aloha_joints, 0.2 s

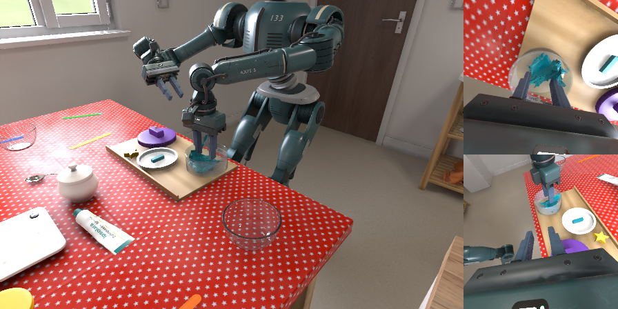R joints 55 34 -46 93 -84 68 -40, 518 -45 910, 10 82 -57, 99 -13 -1, 30. L joints 89 24 -98 62 92 -81 -133, 590 169 808, 1 1 -100, 15 -99 0, 38. Torso joints 295. Base. Camera 1056 683 1196, -65 -58 -50, -67 74 0
[1.545, 0.412, -1.716, 1.078, 1.613, -1.418, -2.330, 0.35, 0.956, 0.597, -0.800, 1.628, -1.466, 1.185, -0.706, 0.27, 0.295, 0.000, 0.000, 0.000]

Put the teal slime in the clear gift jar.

[1.576, 0.418, -1.722, 1.097, 1.637, -1.436, -2.294, 0.35, 0.949, 0.597, -0.801, 1.627, -1.468, 1.181, -0.712, 0.27, 0.298, 0.000, 0.000, 0.000]
